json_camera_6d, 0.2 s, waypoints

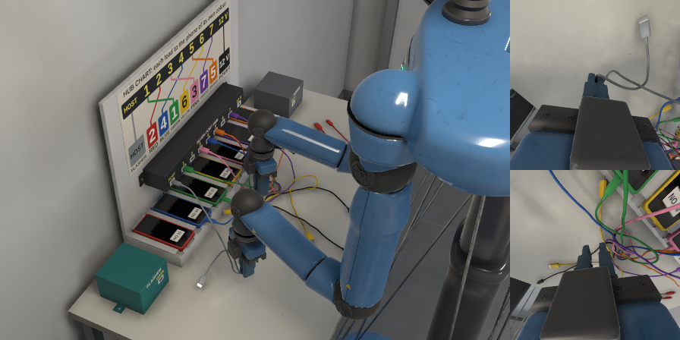R 16 51 1809, -1 75 66, -41 -61 68, 17. L -20 246 1622, -1 75 66, -53 -56 63, 3. Base. Camera 2106, 1 -75 -66
{"right": {"position": [0.016, 0.051, 1.809], "rotation": [-0.913, 0.264, -0.312, -0.409, -0.606, 0.683], "gripper": 0.017}, "left": {"position": [-0.020, 0.246, 1.622], "rotation": [-0.846, 0.345, -0.406, -0.533, -0.562, 0.632], "gripper": 0.003}, "base": [0.000, 0.000, 0.000]}

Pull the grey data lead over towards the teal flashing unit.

{"right": {"position": [0.017, 0.051, 1.809], "rotation": [-0.913, 0.264, -0.312, -0.408, -0.606, 0.683], "gripper": 0.017}, "left": {"position": [-0.001, 0.256, 1.646], "rotation": [-0.837, 0.355, -0.417, -0.548, -0.556, 0.625], "gripper": 0.005}, "base": [0.000, 0.000, 0.000]}
